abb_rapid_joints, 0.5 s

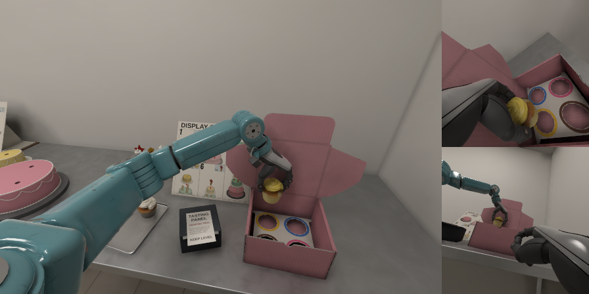R joints -3 27 -41 109 36 8 7, 384 -10 867, 42 75 -51, 69 10 71, 0, tips 33 78 95, 29 110 121, 5 40 64. L joints 75 41 -55 81 71 -75 -8, 601 243 1019, -3 9 -100, -78 62 8, 55, tips 16 -12 125, 21 -81 126, 4 -81 125. Torso joints 323. Base. Head 39 28. Camera 133 58 1407, 69 56 -46, 63 -77 0
T_ROB_R: MoveAbsJ [-2.5,27.5,-40.7,108.5,36.0,8.4,6.7], vmax, fine, tool0;
T_ROB_R: g_MoveTo 0.0;
T_ROB_R: Set_thumb [32.8,77.8,94.8];
T_ROB_R: Set_index [28.9,109.6,121.2];
T_ROB_R: Set_middle [5.4,39.8,64.2];
T_ROB_L: MoveAbsJ [75.1,41.2,-54.6,81.3,71.4,-74.6,-7.6], vmax, fine, tool0;
T_ROB_L: g_MoveTo 54.6;
T_ROB_L: Set_thumb [15.6,-11.6,124.6];
T_ROB_L: Set_index [20.5,-81.5,125.6];
T_ROB_L: Set_middle [4.3,-80.9,125.3];
Set_torso [322.6];
Set_base [0.0,0.0,0.0];
Set_head [39.3,27.7];

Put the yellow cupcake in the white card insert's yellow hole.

T_ROB_R: MoveAbsJ [-2.4,27.6,-41.0,108.1,36.0,8.8,6.8], vmax, fine, tool0;
T_ROB_R: Set_thumb [32.7,77.9,95.3];
T_ROB_R: Set_index [29.2,110.1,120.9];
T_ROB_R: Set_middle [5.3,39.9,64.1];
T_ROB_L: MoveAbsJ [69.9,41.2,-56.4,80.0,69.5,-68.1,-9.0], vmax, fine, tool0;
T_ROB_L: g_MoveTo 38.9;
T_ROB_L: Set_thumb [14.6,-15.6,124.6];
T_ROB_L: Set_index [21.5,-77.4,125.6];
T_ROB_L: Set_middle [4.3,-80.8,125.2];
Set_torso [324.2];
Set_base [0.0,-0.3,0.0];
